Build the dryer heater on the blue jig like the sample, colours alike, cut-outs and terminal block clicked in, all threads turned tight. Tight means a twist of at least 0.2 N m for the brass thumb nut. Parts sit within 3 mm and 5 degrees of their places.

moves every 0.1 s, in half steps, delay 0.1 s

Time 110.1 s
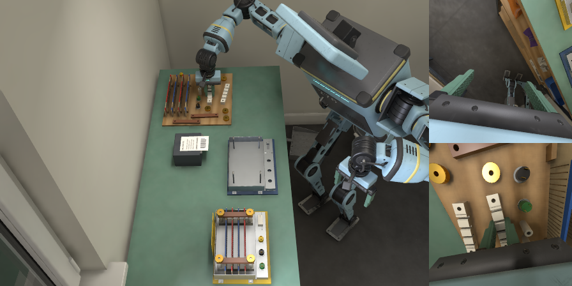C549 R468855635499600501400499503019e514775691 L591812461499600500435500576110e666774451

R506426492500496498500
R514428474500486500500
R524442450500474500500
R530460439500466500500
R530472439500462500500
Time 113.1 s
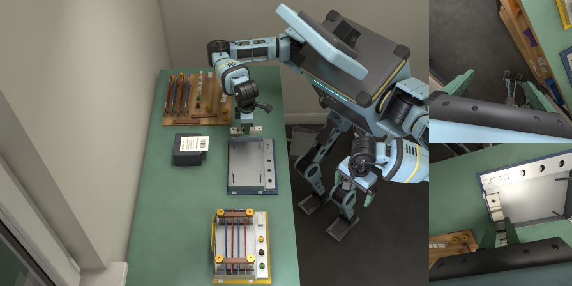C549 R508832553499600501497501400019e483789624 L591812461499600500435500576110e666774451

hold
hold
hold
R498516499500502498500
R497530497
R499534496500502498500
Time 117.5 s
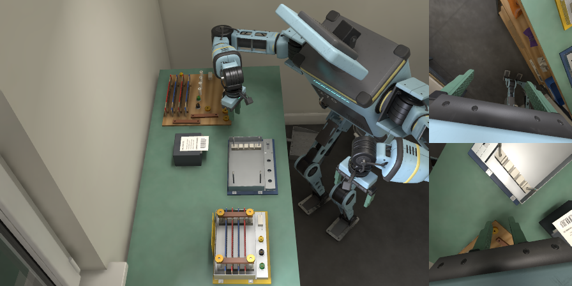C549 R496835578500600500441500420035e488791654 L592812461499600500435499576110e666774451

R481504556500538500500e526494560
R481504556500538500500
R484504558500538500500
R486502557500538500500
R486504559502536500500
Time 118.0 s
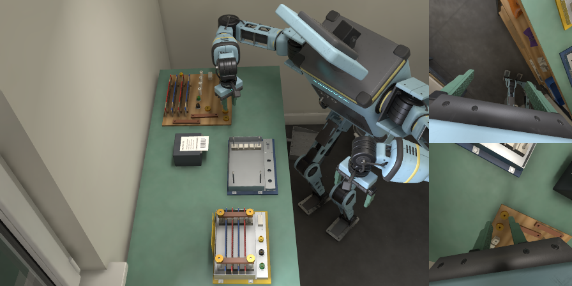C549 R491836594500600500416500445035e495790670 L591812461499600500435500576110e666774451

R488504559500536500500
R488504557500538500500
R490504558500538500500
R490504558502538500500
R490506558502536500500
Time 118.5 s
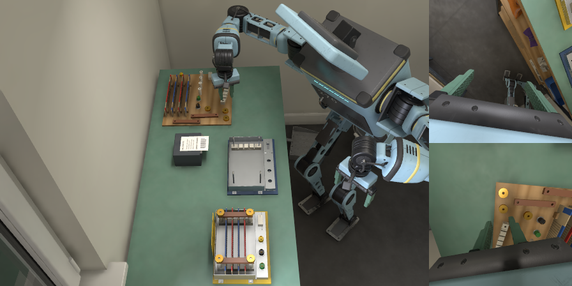C549 R488837610500600500403500478035e506788684 L592812461499600500435499576110e666774451

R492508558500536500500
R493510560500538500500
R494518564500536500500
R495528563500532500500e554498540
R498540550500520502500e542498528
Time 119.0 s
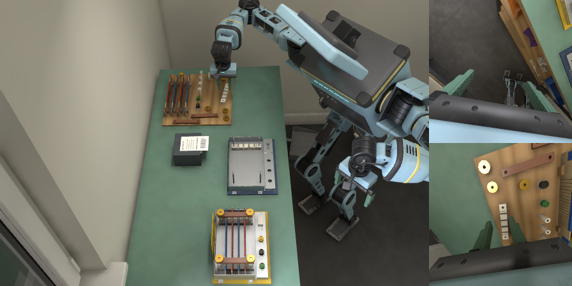C549 R486840626500600500401500512035e519786696 L592812461499600500435499576110e666774451

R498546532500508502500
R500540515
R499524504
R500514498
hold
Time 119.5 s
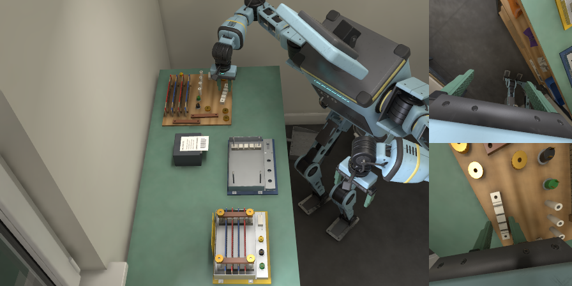C549 R486849634499600501402499522035e525785699 L591812461499600500435500576110e666774451

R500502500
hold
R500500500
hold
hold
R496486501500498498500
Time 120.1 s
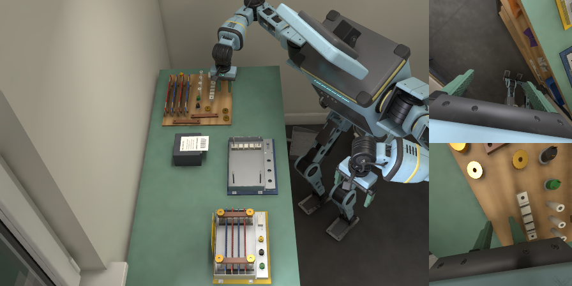C549 R486850634499600501402499521035e525785699 L592812461499600500435500576110e666774451

R489470505500496498500
R472464511500492500500
R455470520500490500500
R446484522502488500500
R446502522502490500500
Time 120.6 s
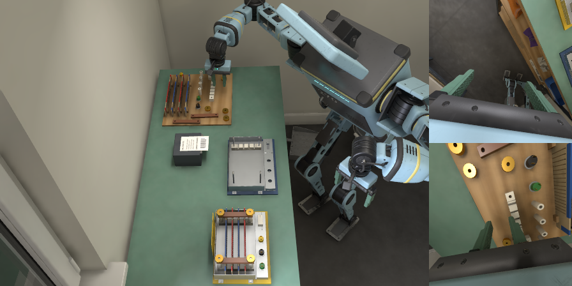C549 R479843637500600500401500515035e524785699 L592812461499600500435500576110e666774451

R463522516500494500500
R482534509
R492530502
R498520500
R500512500
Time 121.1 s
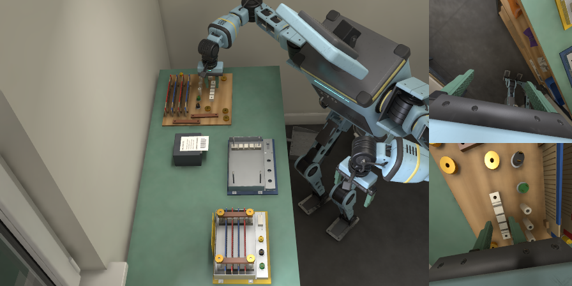C549 R472849640500600501401500511035e522785697 L592812461499600500435500576110e666774451

R500506500
hold
hold
hold
R498508500500496500500
R496516501500492500500e500506502
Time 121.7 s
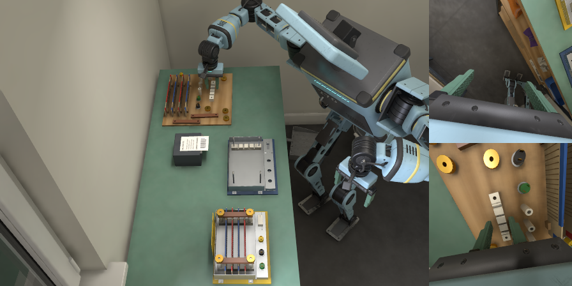C549 R472850640500600501401500511035e521785697 L592812461499600500435500576110e666774451

R498522500e498506499
R500524500e498508500
R500522500e498504499
R498516500
R500510500
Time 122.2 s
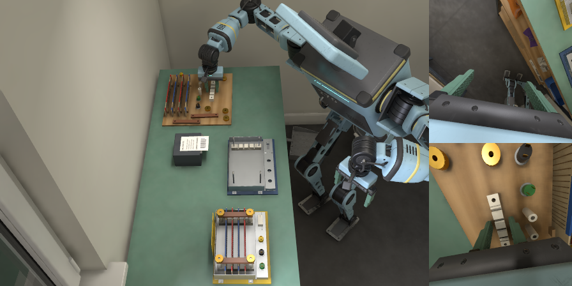C549 R471856641500600501400500508035e521786697 L591812461499600500435500576110e666774451

R500502500
hold
hold
R500500500500500500465
hold
hold
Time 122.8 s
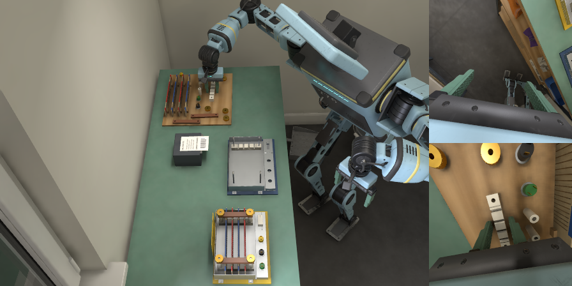C549 R471857641500600501400500508032e521786697 L592812461499600500435500576110e666774451

hold
hold
hold
R500482500
R500462500
R500440498
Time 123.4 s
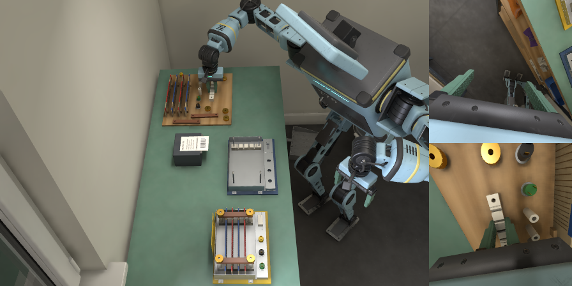C549 R471856641500600501400500508019e521786697 L591812461499600500435500576110e666774451

R502428491
R511430468500506500500
R518442440500514500500
R522458416500524500500
R527472404500532500500
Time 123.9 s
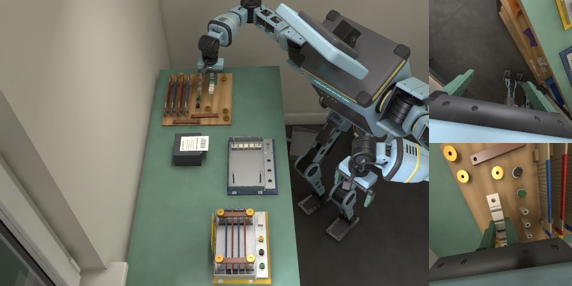C549 R473839634500600500401500513019e518786695 L592812461499600500435500576110e666774451

R528482400500536500500
R528488400500538500500
R528490398500538500500
R530490398500538500500
R530488398498538500500e444502417
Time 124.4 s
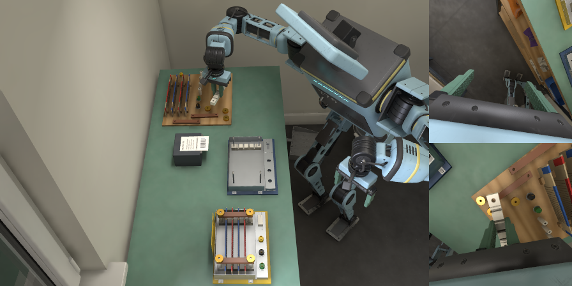C549 R480834607500600501410499544019e501789679 L592812461499600500435500576110e666774451

R528488400498538500500
R528488400498538500500
R528490398498538499500
R528490398500538500500
R528488398500538500500
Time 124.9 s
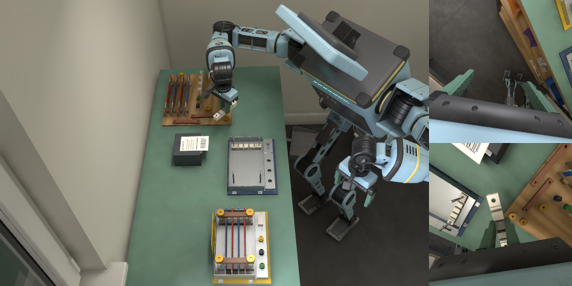C549 R487831582500600501428500570019e488789654 L592812461499600500435500576110e666774451

R528488398498538500500
R528488400498536500500
R528488400498536500500e499488397
R530488398498538500500e506484395
R530490398498538500500e513484398
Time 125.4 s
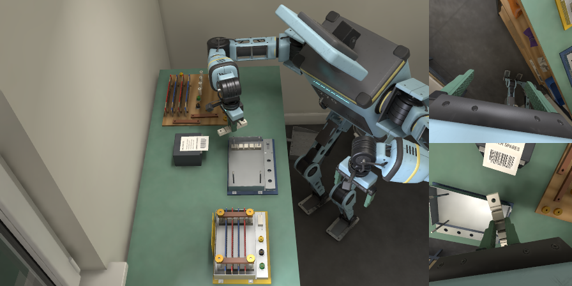C549 R494828551501600501460500592019e483788625 L591812461499600500435500576110e666774451

R528492400500538500500
R528490398498536500500
R528494398498534500500
R529502402498528500500
R526514409498522500500
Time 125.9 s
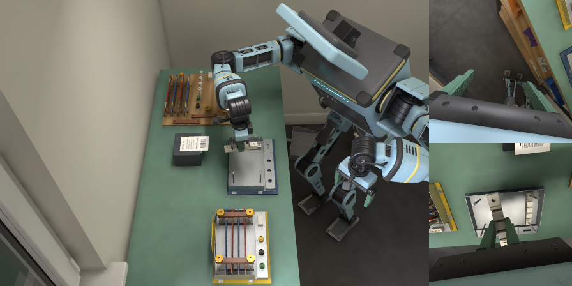C549 R502826523501600500494500600019e489785597 L592812461499600500435500576110e666774451

R518530433498512500500
R509542463
R500536485e504512493
R501524496500500500500
R500512500
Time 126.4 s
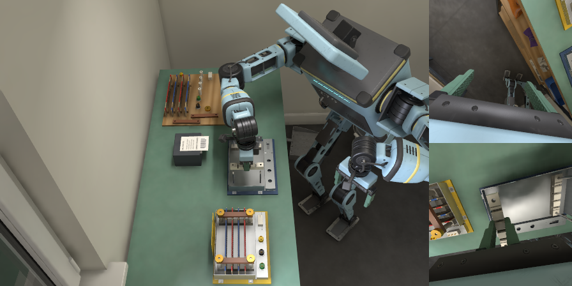C549 R506833508501600500504500600019e496788583 L591812461499600500435500576110e666774451

R500508500
hold
hold
hold
hold
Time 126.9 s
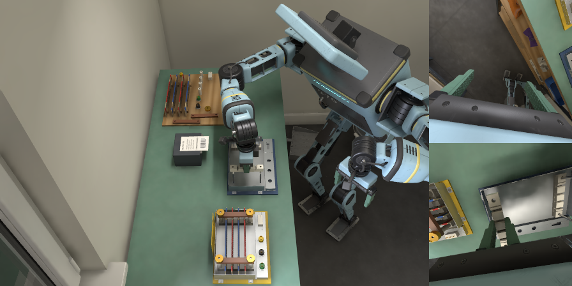C549 R506835508501600500504500600019e496789583 L591812461499600500435500576110e666774451

R500506502
R499514502
R499520502
R500520500
R500514500
hold
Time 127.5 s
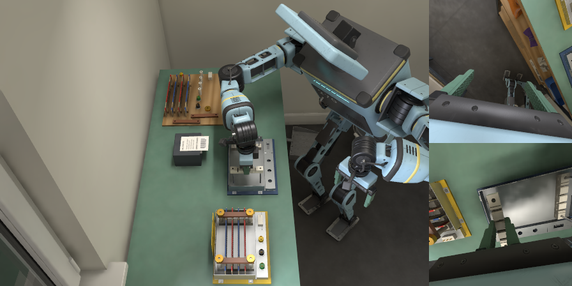C549 R506839508501600500504500600019e495791584 L592812461499600500435500576110e666774451

hold
hold
R500512500
R500528500
R500544500
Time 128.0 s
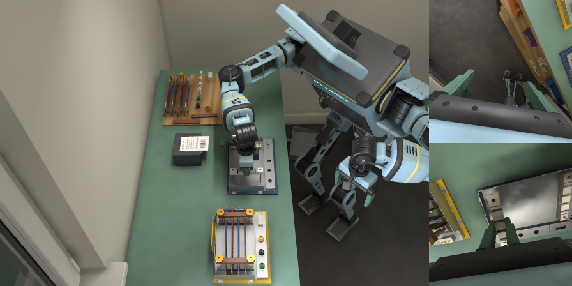C549 R506842508501600500504500600019e495792584 L592812461499600500435500576110e666774451

R500554498
R500556498
R500550500500500498500e502520500
R500538500
R500526500
